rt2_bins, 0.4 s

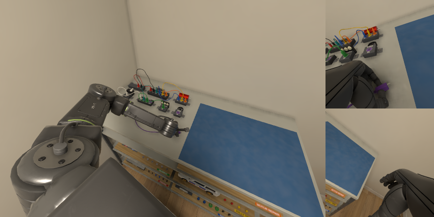R 344 -420 310, 0 0 -100, 100 1 0, 81, tips 13 -10 103, 18 89 104, 3 90 105, -11 90 102, -24 88 86. L 486 213 12, 12 -28 -95, -81 -59 7, 0, tips 15 -28 90, 16 -44 92, 6 -38 53, -8 -35 48, -18 -34 44. Base. Head 37 46. Camera 117 48 623, 56 42 -72, 60 -80 0

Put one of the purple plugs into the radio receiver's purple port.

0 128 128 128 128 128 128 0 128 128 128 128 128 128 128 128 128 128 128 128 128 128 128 125 72 133 121 164 82 255 128 127 127 128 128 128 128 128 128 127 127 128 128 128 128 128 128 128 128 128
